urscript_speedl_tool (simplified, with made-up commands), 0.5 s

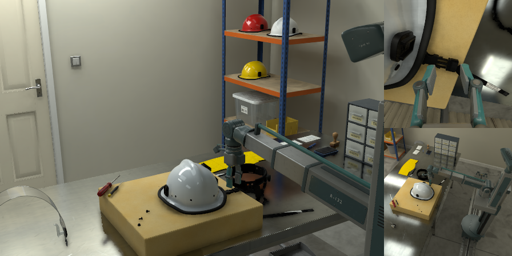R 156 792 1802, 0 100 0, 69 0 72, 42. Camera 937, -1 30 96, 100 2 0

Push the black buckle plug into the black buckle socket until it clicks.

speedl(in_tool([0.000, -0.003, 0.003, 0.00, 0.00, 0.40]), a=5)
rq_move(144)
